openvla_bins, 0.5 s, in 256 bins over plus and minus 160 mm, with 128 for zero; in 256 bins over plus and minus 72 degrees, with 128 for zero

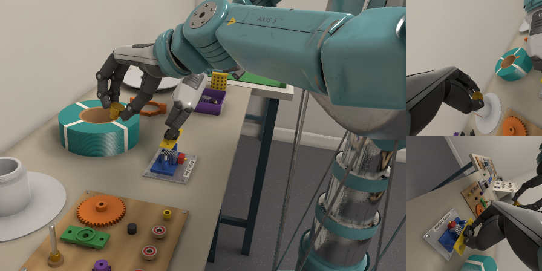R -64 -10 793, -41 77 49, -20 44 -87, 14, tips 15 26 125, 15 64 125, 7 45 63. L -135 -48 606, -45 75 48, 71 63 -32, 18, tips 15 -30 125, 21 -63 125, 4 -63 126. Base. Camera 450, 9 -88 -46

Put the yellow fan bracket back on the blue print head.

126 138 127 128 128 128 1 127 128 128 127 129 128 128 128 128 128 128 128 128 128 128 9 128 128 128 128 128 128 128 128 128 128 128 128
